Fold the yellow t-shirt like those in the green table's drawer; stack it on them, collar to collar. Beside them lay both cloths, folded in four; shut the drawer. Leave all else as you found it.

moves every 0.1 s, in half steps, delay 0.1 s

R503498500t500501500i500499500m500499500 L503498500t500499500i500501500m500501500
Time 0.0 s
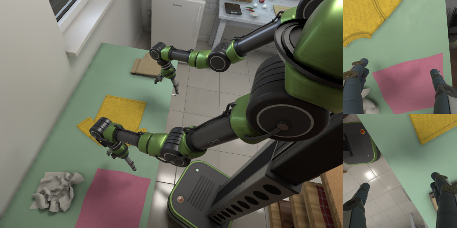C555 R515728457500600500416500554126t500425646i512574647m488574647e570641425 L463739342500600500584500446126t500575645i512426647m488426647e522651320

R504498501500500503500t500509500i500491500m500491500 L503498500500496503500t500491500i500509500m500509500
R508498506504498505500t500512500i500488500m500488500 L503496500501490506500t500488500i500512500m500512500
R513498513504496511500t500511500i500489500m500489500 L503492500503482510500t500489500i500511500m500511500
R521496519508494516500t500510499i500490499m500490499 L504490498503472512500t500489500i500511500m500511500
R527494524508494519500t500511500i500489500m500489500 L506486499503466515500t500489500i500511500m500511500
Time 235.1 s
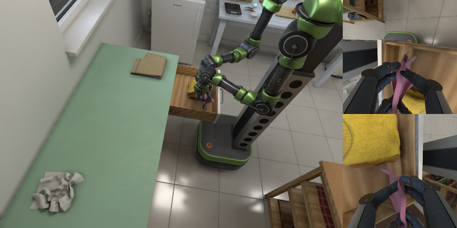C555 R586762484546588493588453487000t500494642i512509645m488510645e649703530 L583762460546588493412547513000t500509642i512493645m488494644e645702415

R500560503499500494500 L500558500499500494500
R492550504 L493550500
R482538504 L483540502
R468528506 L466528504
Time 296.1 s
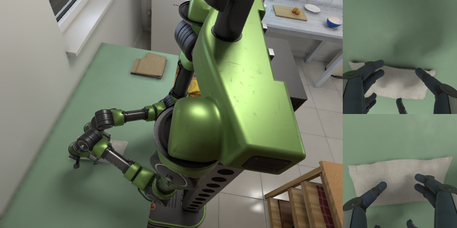C555 R428750373501600500600499493062t500461645i512540647m488539646e525703402 L420747345501600500400501506065t500542645i512459646m488459647e510703300

R502500517500508500500 L519516537501510498500
R502504517500508500500 L518514536501510498500
R502504517500508500500 L516512535501510498500
R502504514 L512510530500508500500
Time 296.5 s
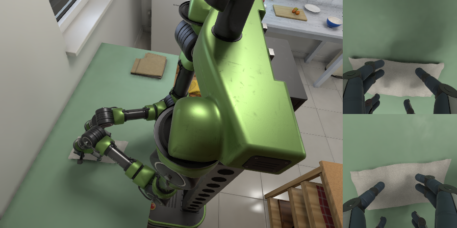C555 R428750376501600500599499488065t500459645i512540647m488540646e525703403 L422750351502600500401502511065t500542645i512459646m488459647e510703301

R503504510500506500500 L512508524500506500500
R502502507 L508506516
hold
hold
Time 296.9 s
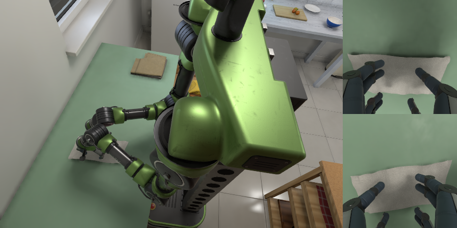C555 R428751377502600500599498486065t500459645i512540647m488540646e526703403 L424751354502600500401502514065t500542645i512459646m488459647e510703302

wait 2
R503504500 L503504500
R503510500500498500500 L503510500
R502520501 L506520499500498500500
R502526501500496500500 L507526500500496500500
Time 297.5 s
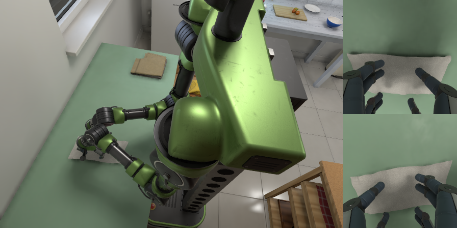C555 R428752377502600500599498486065t500459645i512540647m488540646e526703403 L424752354502600500401502514065t500542645i512459646m488459647e510703302

R502530504500494500500 L507530500
R502532504 L509532502500496500500
R500530503500494500500 L509530502500494500500
R502526501 L507528500
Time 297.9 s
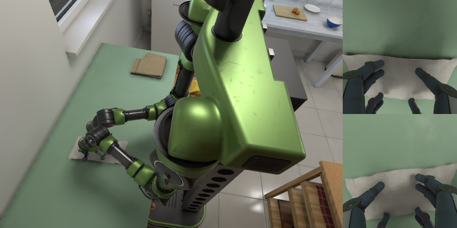C555 R428757378502600500599498489065t500459645i512540647m488540646e526703403 L425757355502600500401502512065t500542645i512459646m488459647e511703301

R502520501 L504520501
R502516501500498500500 L504516501500498500500
hold
Rt500500501 Lt500499500
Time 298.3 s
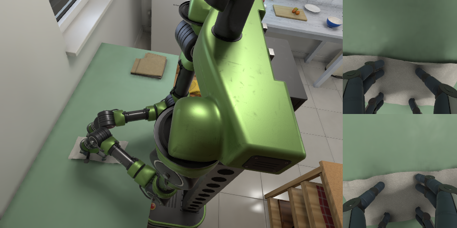C555 R428760378502600500600498490065t500459645i512541647m488540646e526703403 L425760355502600500400502510065t500542645i512459646m488459647e511703301

R499508502t500507500i500495500m500495500 L500508500t500492500i500506500m500506500
Rt500514498i500490499m500490499 L497508500t500484498i500512499m500511499
R496508502t500521496i500484498m500484498 L497506500t500478496i500517498m500517498
R496506502t500520495i500483497m500484497 L496506499t500479495i500516497m500517497
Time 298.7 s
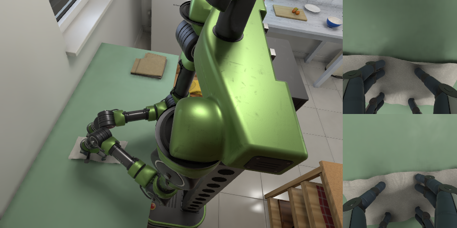C555 R427760378501600500600499491053t500466644i512537646m488535646e526703403 L425760355501600500400501509051t500534644i512466646m488465646e510703302

R494506501t500516497i500484498m500485498 L496506499t500485497i500513498m500514498
R494504501t500507499 L493504500t500493499
R494502501t500501502i500495501m500496501 L493502500t500501502i500502501m500502501
R494502501 L493500500t500508504i500496502m500497502
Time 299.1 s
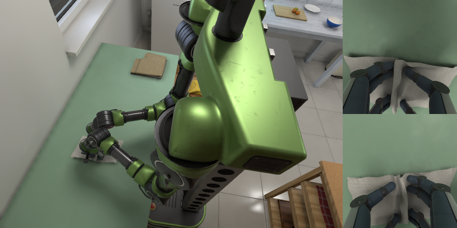C555 R426760378502600500600498491019t500484641i512521644m488520644e525703403 L424760355503600500400503509019t500516641i512480644m488480644e509703302

R494502501t500496503i500501502m500502502 L494500501t500511504i500493503m500493503
R493502500t500494503i500503502m500503502 L493502500t500508503i500496502m500496502
R493504500t500492503i500504502m500504502 L494504501t500507503i500497502m500497502
R494504501t500496502i500500501m500501501 L493506500t500501502i500502501m500502501
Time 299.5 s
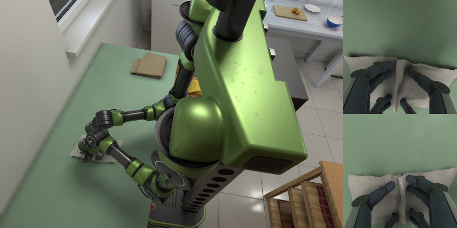C555 R425760378502600500600498491024t500481644i512522645m488522646e523703402 L423760355502600500400502509030t500523644i512476646m488476646e508702303

R494506501t500501500m500498500 L493506500t500496499i500504499m500504499
R494506501t500507498i500494499m500493499 L493506500t500488496i500511497m500511497
R492506501t500513495i500489497m500489497 L493506500t500482493i500516495m500516495
Rt500516494i500487496m500487496 L494504501
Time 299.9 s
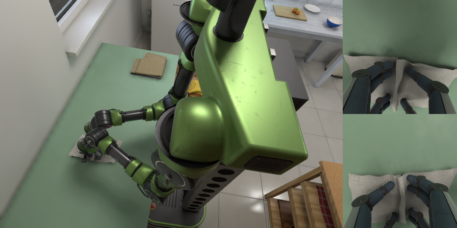C555 R424760378502600500600498491020t500483643i512521645m488520646e523703402 L422760355502600500400502509019t500517643i512481645m488481645e508702303

R494504501t500513495i500488497m500489496 L494502501t500489496i500510497m500510497
R494502501t500508497i500492498m500492498 L494500501t500494499i500507499m500507499
R494500501t500507498i500493498m500493498 L496500499t500494499m500508499
R494500501 L493500500i500507499
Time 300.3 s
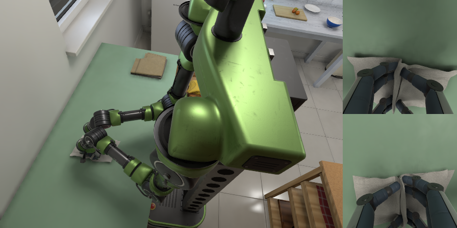C555 R423760378502600500600498491002t500493640i512512643m488512643e522703402 L421761355503600500400503509001t500507640i512490643m488488643e507702304

R493502500i500493498m500492498 L493502500t500493498i500508498m500509498
R493502500t500508497i500492498 L493502500t500492497m500510497
R493502500 L493502500i500508497
R494502501 L493502500t500491497i500509497
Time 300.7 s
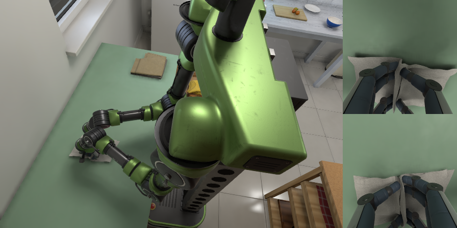C555 R422760378502600500600498491002t500493641i512512644m488511644e520702402 L419760356502600500400502510000t500506641i512490644m488489644e506702304

Rt500509496i500491497m500491497 Lm500510496
Lm500511496
Lt500491496i500510496
L501504498i500511496
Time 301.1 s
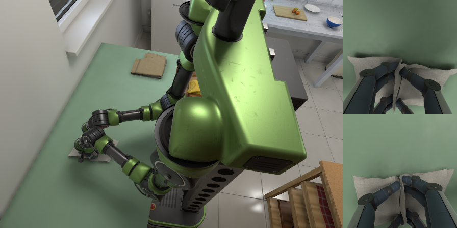C555 R421760378502600500600498491002t500493641i512512644m488511644e520702401 L419760356502600500400502510000t500506642i512490645m488490645e505702305

hold
Lm500512496
Lt500490496
hold
Rm500491497
Li500512495m500512495
R500498500 L501500498
R502490501 L501492498
R502476501500502503500 L500478497500500503500t500489495
R502460501i500491497 L501462496501502506500m500512495
R504448501500504503500t500509496 L501448496501504506500
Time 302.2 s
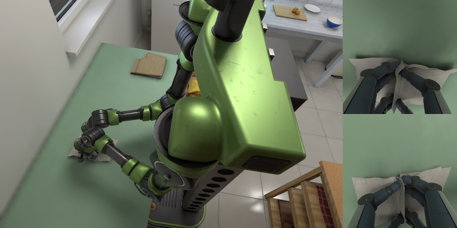C555 R421758378502600500600498490000t500493641i512511644m488510644e521702402 L418759356502600500400502510000t500505642i512491645m488491645e506702304

R507442500500504503500m500491496 L504442495
R507440500t500510496 L502440497499504502500
R507440500i500491497 L505440496
R506440502500504500500 L505440496500504500500
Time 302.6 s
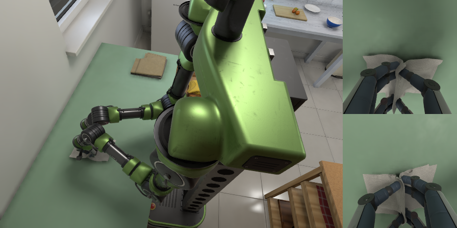C555 R421750378500600500599500488000t500493641i512511644m488510644e521702402 L419750355500600500401500512000t500505642i512491645m488491645e507702304

R509440502i500490496 L505440496
R510440503m500490496 L506440495500504500500
R512442501501502498500 L508442496
R516446499501502498500 L514444495500502497500
